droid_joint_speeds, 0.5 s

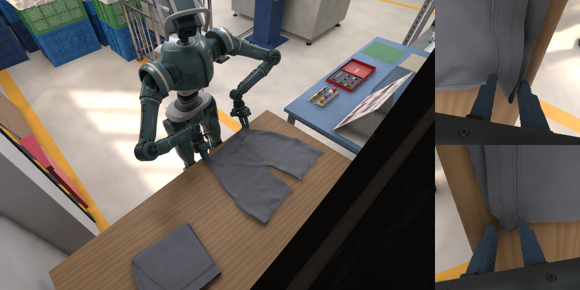R joints 49 46 -112 129 10 -80 13, 271 -160 828, 39 -2 -92, 92 1 39, 27. L joints 59 50 -123 132 10 -73 18, 269 185 835, 38 0 -92, -92 1 -38, 27. Torso joints 499. Base. Camera 937 -690 1945, -47 44 -76, 72 69 -5

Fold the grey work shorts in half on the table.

[0.02, 0.03, 0.02, 0.11, 0.05, -0.08, -0.01, 0.67, 0.03, 0.04, 0.01, 0.12, 0.03, -0.07, -0.02, 0.67, 0.000, 0.000, 0.000, 0.000]
